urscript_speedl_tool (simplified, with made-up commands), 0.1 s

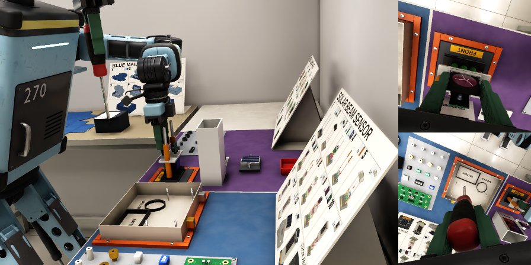R -200 27 751, 2 100 1, -40 0 91, 29. L -131 316 1029, 2 100 1, 19 -1 98, 43. Base. Camera 428, -2 28 96, 100 9 0

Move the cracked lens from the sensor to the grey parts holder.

right: speedl(in_tool([0.000, 0.000, 0.000, 0.00, 0.00, 0.00]), a=5)
right: rq_move(254)
left: speedl(in_tool([-0.001, 0.001, -0.060, 0.00, 0.00, 0.00]), a=5)
left: rq_move(166)
set_base([0.000, 0.000, 0.00])
